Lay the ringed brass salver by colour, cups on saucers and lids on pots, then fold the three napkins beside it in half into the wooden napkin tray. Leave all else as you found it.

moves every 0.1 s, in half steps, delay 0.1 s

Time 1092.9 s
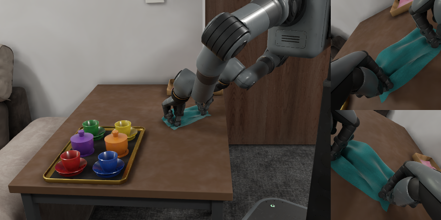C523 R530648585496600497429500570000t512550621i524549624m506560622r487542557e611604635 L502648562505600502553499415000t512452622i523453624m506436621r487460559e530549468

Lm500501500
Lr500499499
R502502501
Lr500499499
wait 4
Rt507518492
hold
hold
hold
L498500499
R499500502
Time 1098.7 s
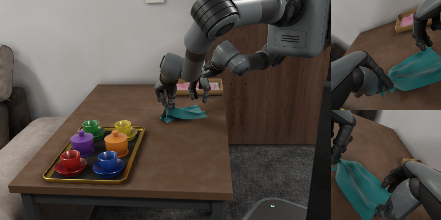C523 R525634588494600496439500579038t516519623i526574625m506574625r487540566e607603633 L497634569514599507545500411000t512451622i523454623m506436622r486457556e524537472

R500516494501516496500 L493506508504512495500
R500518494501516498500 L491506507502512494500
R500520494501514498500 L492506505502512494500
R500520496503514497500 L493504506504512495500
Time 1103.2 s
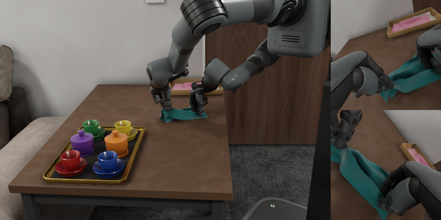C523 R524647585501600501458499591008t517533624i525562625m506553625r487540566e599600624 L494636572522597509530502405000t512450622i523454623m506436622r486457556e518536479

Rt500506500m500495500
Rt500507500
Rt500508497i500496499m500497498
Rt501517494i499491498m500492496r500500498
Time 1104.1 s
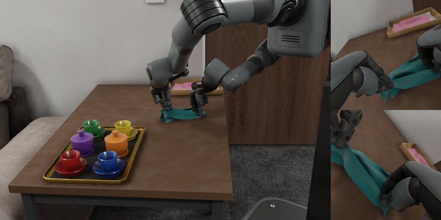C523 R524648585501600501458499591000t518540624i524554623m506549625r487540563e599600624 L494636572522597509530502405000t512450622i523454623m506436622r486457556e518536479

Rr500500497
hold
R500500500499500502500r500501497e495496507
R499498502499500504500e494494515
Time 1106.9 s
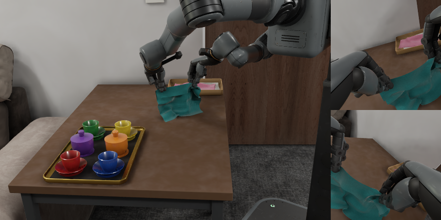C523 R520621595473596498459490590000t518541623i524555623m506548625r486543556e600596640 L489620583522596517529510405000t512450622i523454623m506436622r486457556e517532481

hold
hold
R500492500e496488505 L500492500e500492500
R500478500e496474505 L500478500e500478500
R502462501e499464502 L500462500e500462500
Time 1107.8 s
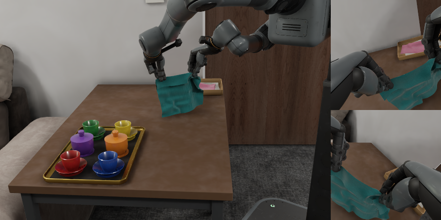C523 R520608595473596498459490591000t518541623i524555623m506548625r486543556e599584640 L489608583522596517529510405000t512450622i523454623m506436622r486457556e517520480

R500462500e500460500 L500462500e500460500
R500472500e504462501 L500472500e497466501
R500486500e504476501 L502486501e497480503
R500498500
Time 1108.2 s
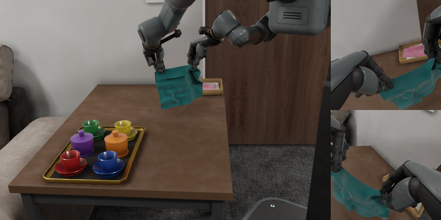C523 R520602594473596498459490590000t518541623i524555623m506548625r486543556e600578640 L489602583522596517529510405000t512450622i523454623m506436622r486457556e517514481

L500500500
hold
hold
hold
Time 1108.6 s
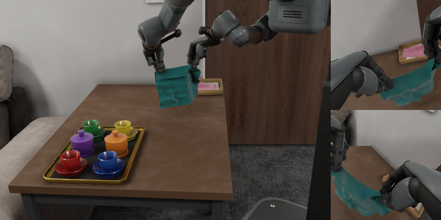C523 R520602594473596499459490590000t518541623i524555623m506548625r486543556e600577640 L489602583522596517529510405000t512450622i523454623m506436622r486457556e517514481

hold
hold
hold
hold
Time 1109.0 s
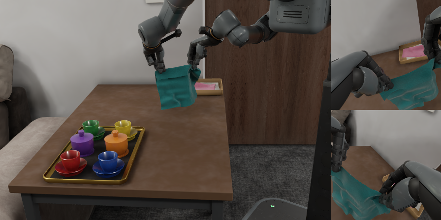C523 R520602594473596498459490590000t518541623i524555623m506548625r486543556e600577640 L489602583522596517529510405000t512450622i523454623m506436622r486457556e517514481

hold
hold
hold
hold
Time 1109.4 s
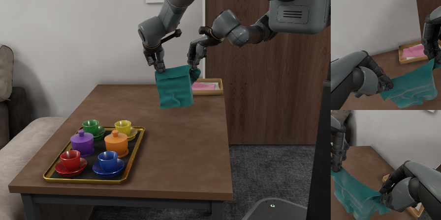C523 R520602594473596498459490590000t518541623i524555623m506548625r486543556e600577640 L489602583522596517529510405000t512450622i523454623m506436622r486457556e517513481

hold
hold
hold
hold
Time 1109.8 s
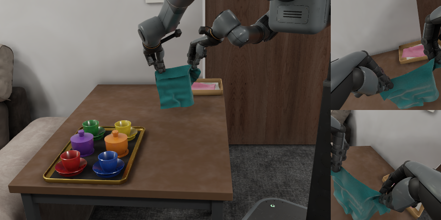C523 R520602594473596498459490590000t518541623i524555623m506548625r486543556e600577640 L489602583522596517529510405000t512450622i523454623m506436622r486457556e517513481

hold
hold
hold
hold
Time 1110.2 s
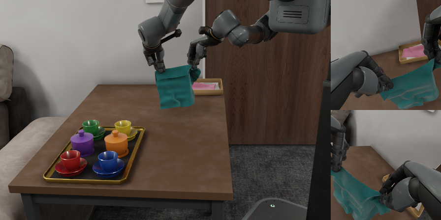C523 R520602594473596498459490590000t518541623i524555623m506548625r486543556e600577640 L489602583522596517529510405000t512450622i523454623m506436622r486457556e517513481

hold
hold
hold
hold
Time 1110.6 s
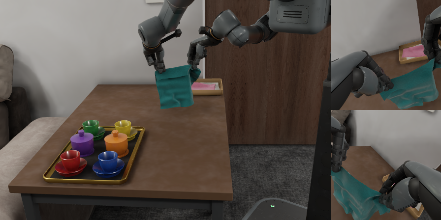C523 R520602594473596498459490590000t518541623i524555623m506548625r486543556e600577640 L489602583522596517529510405000t512450622i523454623m506436622r486457556e517513481

hold
hold
hold
R506500500500502500500 L503500503500504500500
R513502499501504503500 L508502507502508501500
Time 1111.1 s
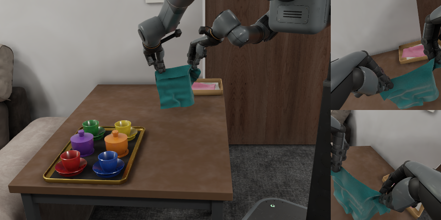C523 R520602594473596498459490590000t518541623i524555623m506548625r486543556e600577640 L489602583522596517529510405000t512450622i523454623m506436622r486457556e517513481

R522504498501510503500 L515504512503514499500
R527504497501512503500e519522477 L520506516503518499500
R529506498503514503500e549548444 L523508517504520500500
R530508499504516501500e560552431 L525508518504522500500
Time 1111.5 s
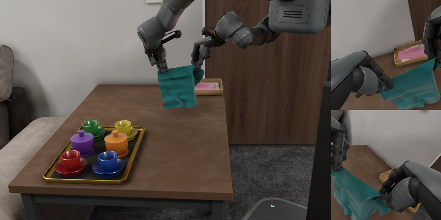C523 R524603594471596501465488593000t518541623i524555623m506548625r486543556e602580638 L492603585524596516520512403000t512450622i523454623m506436622r486457556e515516482

R532510499504514501500e551536444 L525508518503522499500
R529512502501512503500e545526459 L524510522501520498500
R527514508501512503500e540520472 L522514526501518498500
R526516510501512503500e534514485 L524516528500518500500
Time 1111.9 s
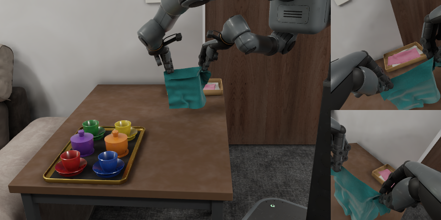C523 R531605594470595505475487596000t518541623i524555623m506548625r486543556e614589626 L498605589528595514504514401000t512450622i523454623m506436622r486457556e513521485

R523518513499510502500e527510497 L521516529500518500500
R519516518500508500500 L516514532501514498500
R510514523500508500500 L508514535501510498500
R502512529500508500500 L502512539500508500500
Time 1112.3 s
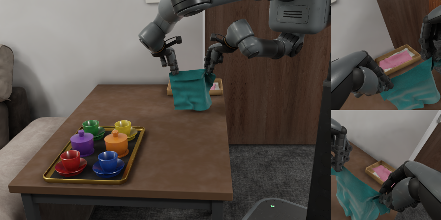C523 R536608597469595508482486597000t518541623i524555623m506548625r486543556e620591624 L502608596530595511491514401000t512450622i523454623m506436622r486457556e509528491

R496512533500508500500 L496512539498506499500
R494512534500508500500 L493510540500504500500
R494510534500508500500 L493510542500504500500
R495510535500508500500 L495510543499504502500
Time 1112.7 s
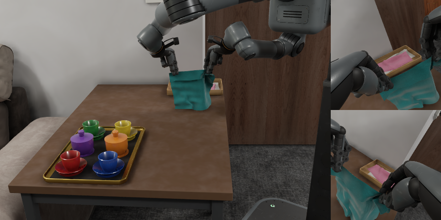C523 R535611605470595510489486598000t518541623i524555623m506548625r486543556e622591627 L502611605531595509486514402000t512450622i523454623m506436622r486457556e506535501

R497512535500508500500 L497510542499504502500
R499512536500508500500 L499512542
R502512535498508499500 L503514542499502502500
R504512534496508499500 L506512541497502503500
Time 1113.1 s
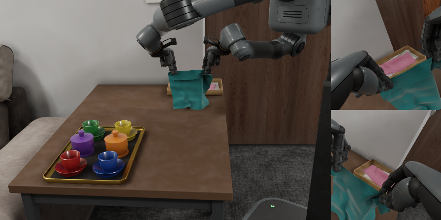C523 R534613612470595511494486599000t518541623i524555623m506548625r486543556e624591628 L501613614531595508483513402000t512450622i523454623m506436622r486457556e504539508

R504512534496508499500e510498514 L506510541497502503500
R504512534498508499500 L506512541
R503508527498506499500 L505510532499502502500
R503506516498504499500 L503506520
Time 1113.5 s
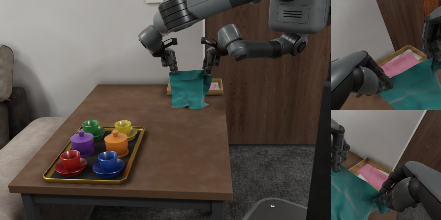C523 R535616619472595511500489599000t518541623i524555623m506548625r486543556e626591631 L502616623530595505481511402000t512450622i523454623m506436622r486457556e503542517

R502502507
hold
hold
L500500500
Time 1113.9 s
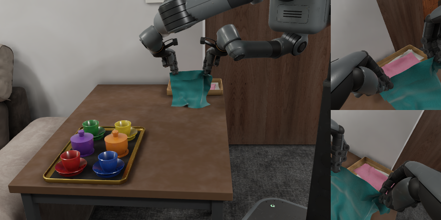C523 R536617622472596510502490599000t518541623i524555623m506548625r486543556e627591631 L502617625529596505481511403000t512450622i523454623m506436622r486457556e503543519

hold
hold
R502506507 L500504504
R501512513501502498500 L502512511
R502520522 L502520522e499504525
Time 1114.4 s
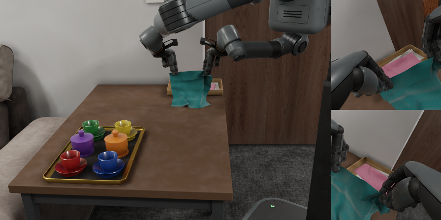C523 R536618622473596511502490599000t518541623i524555623m506548625r486543556e627591631 L502618626529596505481511403000t512450622i523454623m506436622r486457556e503543520

R502526529503502499500 L503528531501498503500e501510532
R504530534 L502530535
R504528534 L503528531
R504524534501502498500 L504524534502498501500
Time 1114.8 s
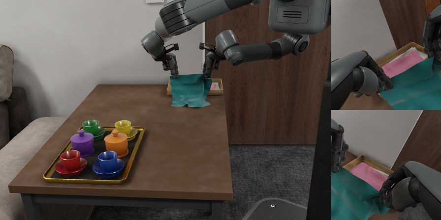C523 R536624629474596512503488599000t518541623i524555623m506548625r486543556e629591633 L503624632528596506481511402000t512450622i523454623m506436622r486457556e504546526

R504522536503502499500 L504522536
R505520538 L504520536
R507516539e512492524 L505516538502500501500
R506512541502500501500 L506514541
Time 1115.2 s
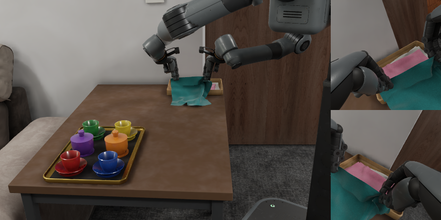C523 R537628637475596513504487599000t518541623i524555623m506548625r486543556e632591636 L504628640528596506482512402000t512450622i523454623m506436622r486457556e506550534

R506510541 L506512541502498501500
R506508541503500499500 L506508541
R506506541 L505506543502500501500
R506502541 L505504543
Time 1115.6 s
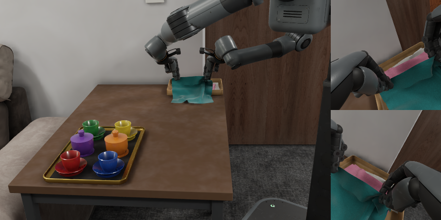C523 R538631646475596515504486599000t518541623i524555623m506548625r486543556e635589641 L505631649528596508482513402000t512450622i523454623m506436622r486457556e509553544

R507500543502500501500 L507500543502500501500
R507496543 L507496543
R508496541 L507496543502500501500
R508494541503500499500e510490523 L505494543504500500500
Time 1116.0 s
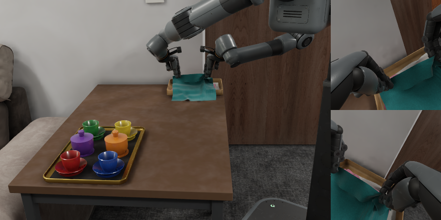C523 R540631655475595516504485599000t518541623i524555623m506548625r486543556e638588645 L506631659528596508482514403000t512450622i523454623m506436622r486457556e513554553

R507492543e510488525 L505492543
R506488541502500501500e511490521 L506490541
R507486539504500501500e511490517 L507486539502500501500
R506488530e508492514 L506490528
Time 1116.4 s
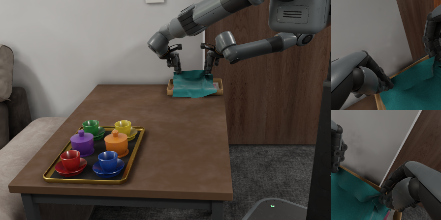C523 R541629665475595517504483599000t518541623i524555623m506548625r486543556e640586650 L508629668529595510482516403000t512450622i523454623m506436622r486457556e518554564

R504492519 L504492519502500501500
R501496509 L501496509
hold
hold
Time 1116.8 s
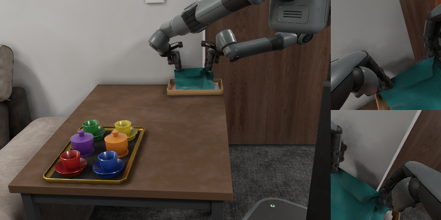C523 R542627668475595518504482598000t518541623i524555623m506548625r486543556e641584652 L508628672528595511482517403000t512450622i523454623m506436622r486457556e521552569

hold
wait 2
R498500493 L498500493
R497500486498500499500 L497500486
R495500474496500499500 L495502474498498499500
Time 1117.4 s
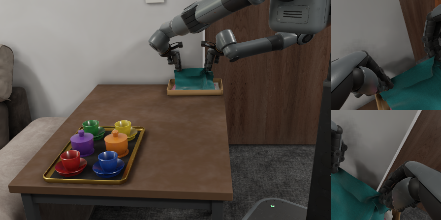C523 R542627668475595518504482598000t518541623i524555623m506548625r486543556e641585651 L508628671528595511482517403000t512450622i523454623m506436622r486457556e521552568

R494502466496500500500 L494502466497498501500e469498458
R493504461496500500500 L494502464497500501500
R494506464494500498500 L496504464496500500500
R494508466494500498500 L496508464495500502500
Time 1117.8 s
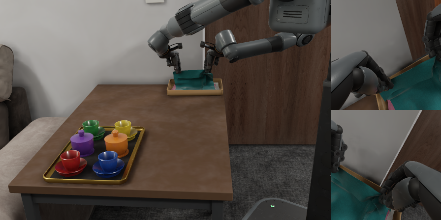C523 R540628660475596515504486599000t518541623i524555623m506548625r486543556e639587648 L507628664528596509483515403000t512450622i523454623m506436622r486457556e514552558

R494512466496500499500 L494512464497500503500
R494514466496500499500 L493514467497500503500
R494516470494500498500 L494516470495500502500
R495520473494500498500e489504489 L498520471495500502500
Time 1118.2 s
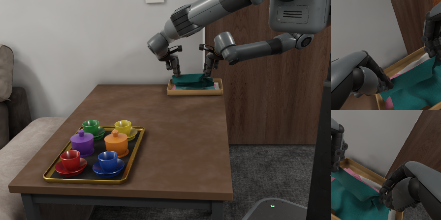C523 R539630653476596512504489599000t518541623i524555623m506548625r486543556e637588645 L506630657526596507483512402000t512450622i523454623m506436622r486457556e512553553

R497524475494500498500e488502491 L497522475495500502500
R496518481496500499500 L496518481497500503500
R497512486496500499500 L498514489
L500506494
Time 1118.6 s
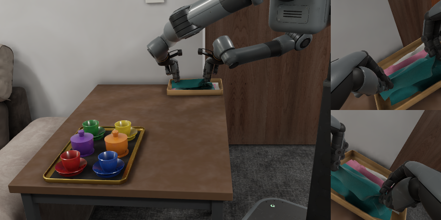C523 R538635648478597508504492600000t518541623i524555623m506548625r486543556e635589642 L505635652524597504483508402000t512450622i523454623m506436622r486457556e511553549

hold
hold
hold
R502504501 L500502500497500501500
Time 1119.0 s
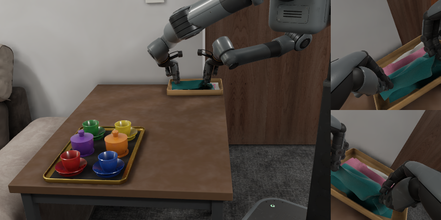C523 R538635647478597507504493600000t518541623i524555623m506548625r486543556e634589642 L505636651523597504482508402000t512450622i523454623m506436622r486457556e511554549

R501506503 L501506503497498501500
R502510505498498499500 L501510503497498501500
R502514507497498497500 L503512503499498504500
R503514510499498497500 L503512503499498504500
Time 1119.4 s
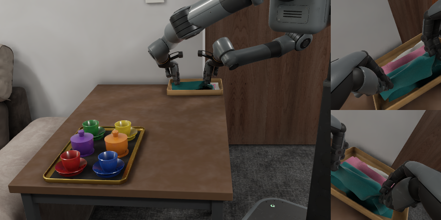C523 R538637648479598506503494600000t518541623i524555623m506548625r486543556e635589642 L505637651522597502484506402000t512450622i523454623m506436622r486457556e511554550

R503512510499496497500 L503512503499496504500
R505512510 L502512505499496504500
R502512511501496498500 L503512508499496502500
R502510511501496498500 L501510509501496503500e503498510
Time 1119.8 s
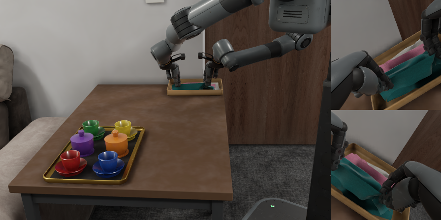C523 R539640650481598505501495600000t518541623i524555623m506548625r486543556e636589643 L505640652520598502486504401000t512450622i523454623m506436622r486457556e512554551

R502508511499496497500 L501510509501496503500
R502506511 L502506507501498503500
R502504507501500498500 L500504504
R501502503 L499502502499498502500
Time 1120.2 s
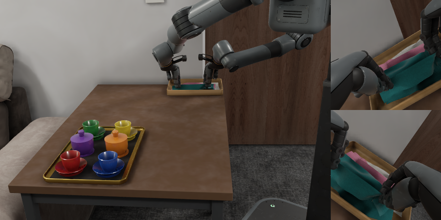C523 R540642652482598504498495600000t518541623i524555623m506548625r486543556e636588644 L506642654518598503488505401000t512450622i523454623m506436622r486457556e513554553

hold
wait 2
Rm500489493 Li499510495
Rt501513494i500498499m500496496r500499502 Lt506490496i500501499m500501500r500501502
Rt499497499i501507501m500511499r500499505 Lt504510501i501489502m500498502r500501505
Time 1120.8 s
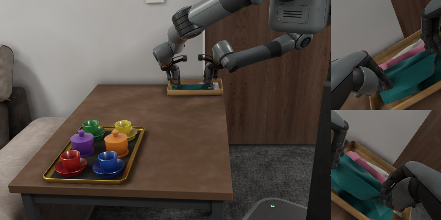C523 R540642652483598505498495600000t518541623i524555623m506548625r486543556e636588644 L505642654518598502489504401000t512450622i523453624m506435622r486457556e513554553

Rt499485501i501513502m500521501r500498509 Lt504518501i502481502m500496502r500504508
Rt498481501i501513501m500520500r500499508 Lt502526502i502479501m500496502r500503507
Ri501509501m500514500 Lt502522502r500500506
Rt500493500i500503500m500505499 Lt502512501r500499503
